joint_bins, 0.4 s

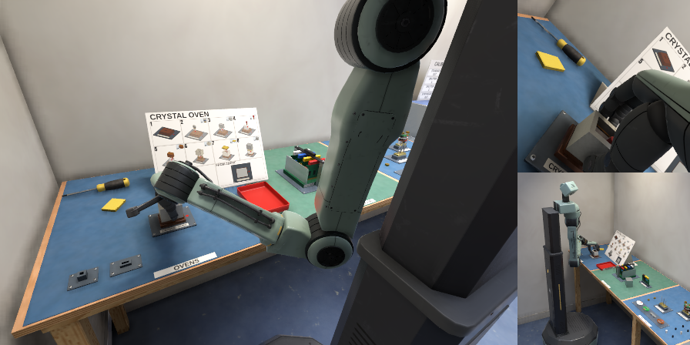R joints -61 -4 122 -48 -86 43, 428 289 57, 33 -11 -94, 94 9 32, 46, tips 20 18 149, 31 84 150, 8 83 150, -13 52 67. Torso joints 657. Base. Camera -196 345 483, 77 -43 -46, -46 -89 6

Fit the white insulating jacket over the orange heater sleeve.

128 128 127 128 129 129 100 128 118 129 128 132 128 128 133 130 128 128 128 128 128 128 128
